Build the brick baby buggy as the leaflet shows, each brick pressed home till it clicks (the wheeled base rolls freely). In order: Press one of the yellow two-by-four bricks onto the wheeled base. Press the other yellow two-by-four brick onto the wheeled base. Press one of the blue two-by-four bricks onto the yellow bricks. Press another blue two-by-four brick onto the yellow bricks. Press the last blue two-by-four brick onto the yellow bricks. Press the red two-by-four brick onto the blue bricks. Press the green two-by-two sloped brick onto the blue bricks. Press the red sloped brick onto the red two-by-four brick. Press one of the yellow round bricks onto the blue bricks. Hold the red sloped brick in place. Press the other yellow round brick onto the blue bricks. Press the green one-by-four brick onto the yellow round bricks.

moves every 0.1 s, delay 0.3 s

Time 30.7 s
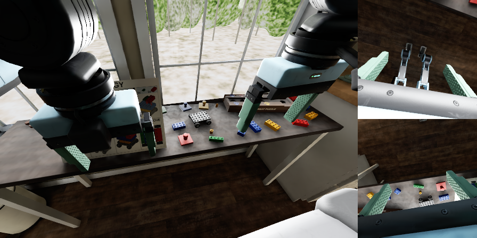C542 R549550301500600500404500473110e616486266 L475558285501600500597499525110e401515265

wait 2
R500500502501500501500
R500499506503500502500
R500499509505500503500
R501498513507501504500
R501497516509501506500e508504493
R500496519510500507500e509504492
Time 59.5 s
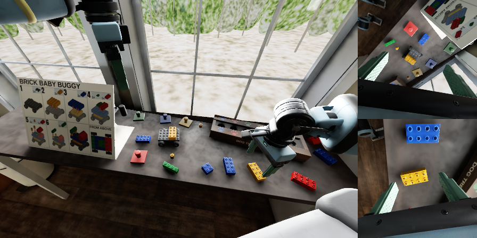C542 R572609312500600500481500598081e640546275 L462543338500600500457500590110e426507273

hold
R500507500
R499514499
R499520499501500500500
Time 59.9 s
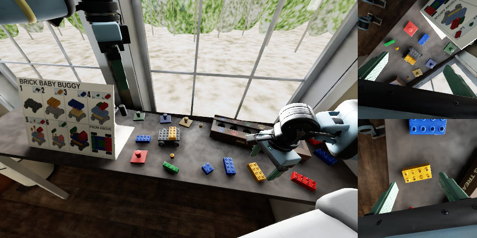C542 R574611311500600500480500598081e641546273 L462543338500600500457500590110e426507273

R500522500
R500518500
R500512500500500500460
R500507500500500500460
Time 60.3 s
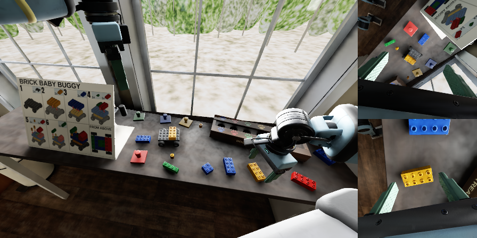C542 R574616310500600500480500598081e641548274 L462543338500600500457500590110e426507273

R500503500500500500460
R500501500500500500490
R500501500500500500490
R500501500500500500490
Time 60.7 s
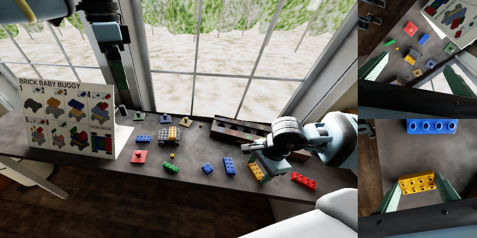C542 R574622311500600500480500598063e640549274 L462543338500600500457500590110e426507273

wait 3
R500489500
R496476502500501500500
R481467509e490488518
R464466516500502500500
R452475523500503500500
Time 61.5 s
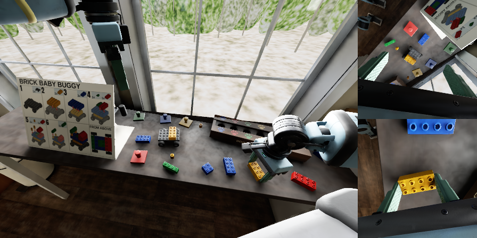C542 R573619311500600500480500598062e640548274 L462543338500600500457500590110e426507273

R444487527500503500500
R441494528500504500500
R441497527500504500500
R441498527500504501500e446494537
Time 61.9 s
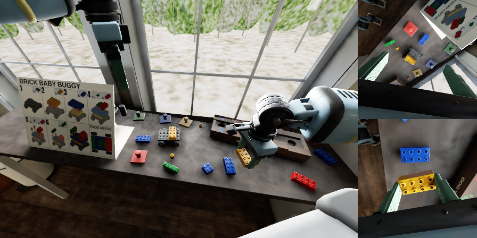C542 R557607318500600500483500599062e632543287 L462543338499600500457500590110e426507273

R442498527501504501500
R441497528501504501500
R442498527500504501500
R441497528501504501500
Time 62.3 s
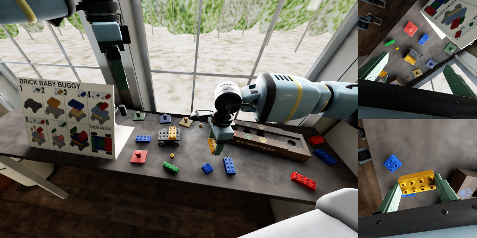C542 R531605329500600499489501599062e608542306 L462543338499600500457500590110e426507273

R442498528501503500500
R443500527501503500500
R447502525501503501500
R461506519
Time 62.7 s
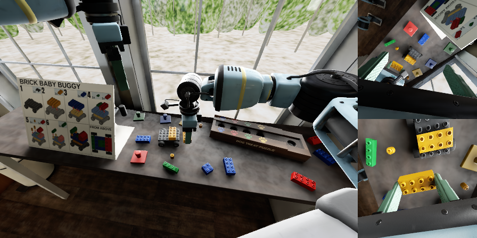C542 R505604341499600499495501600062e583542316 L462543338499600500457500590110e426507273

R476509513
R490507507
R498503503
hold
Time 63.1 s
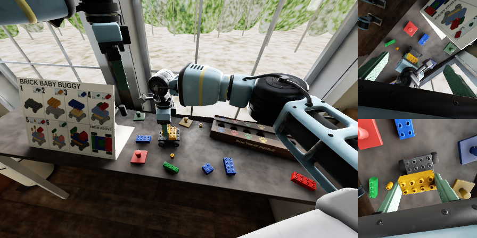C542 R485606349499600499499501600062e558544317 L462543338500600500457500590110e426507273

hold
R503503500
R504505500499500499500
R504508501
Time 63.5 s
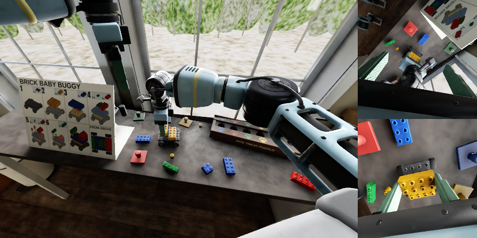C542 R483607350498600500499500600062e554546316 L462543338499600500457500590110e426507273

R502509500
R501509500
R501507500
R501506500
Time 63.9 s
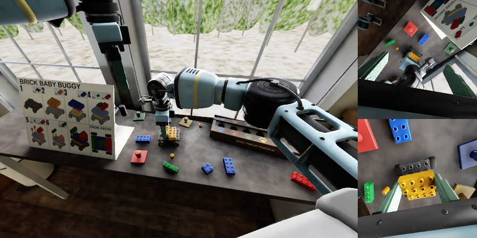C542 R485609351499600499498501600062e554547316 L462543338500600500457500590110e426507273

R501505500
R500506500
R500508500
R500513500
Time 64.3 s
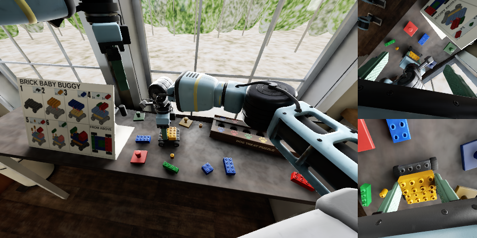C542 R485612350499600499498501600062e554548316 L462543338500600500457500590110e426507273

R501519500
R502520500
hold
hold
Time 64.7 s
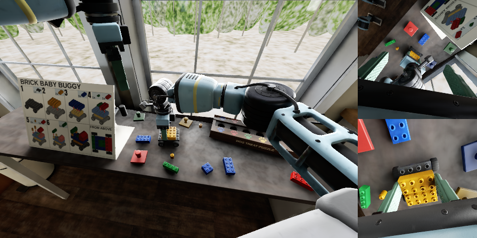C542 R484614351499600500499500600062e554549317 L462543338499600500457500590110e426507273

hold
R502509500
R502502500499500499513
R501500500
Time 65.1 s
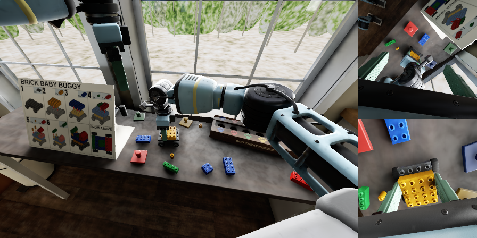C542 R484614351498600500499500600062e554550317 L462543338499600500457500590110e425508273

hold
R500499499
R500497499 L500501500500501500472
R501488500e504490500 L500511502500504500500
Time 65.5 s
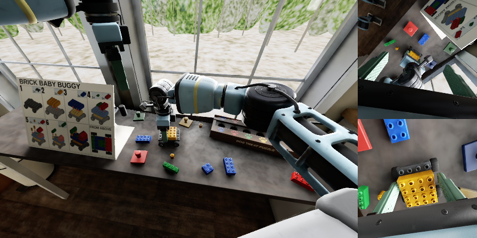C542 R485614350499600500499500600075e554549316 L462543338500600500457500590110e426507272

R506478500e510484501 L500522503500509500500
R526477496 L499529504500517500500
R547483492500499500506 L499529504500524500500
R560491491500498500500 L500530504499528500500
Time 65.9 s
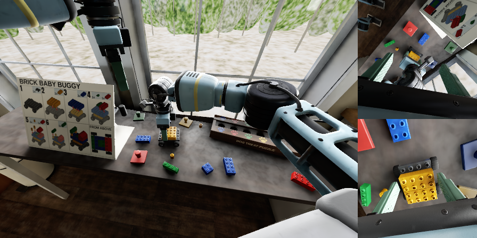C542 R485610350499600500499500600075e554547316 L462546339500600500461500592086e425508273

R564497490499497500500 L501529504500529500500e494514504
R564501489499496500500 L499529504500528500500e495513504
R564502489499496500500 L499528504500528500500e495516504
R564502489500496500500 L499528504500528500500e496517505
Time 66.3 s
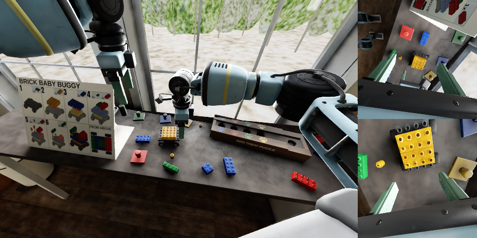C542 R506604347499600500497500600081e574542317 L462558340500600500497500600082e422515275

R565502489500495500500 L500529504499529500500e498516504
R564501489499495499500 L500529504499529500500e499514503
R564501489499496499500 L500528504500528500500e499515504
R564501489499496500500 L499528504500528500500
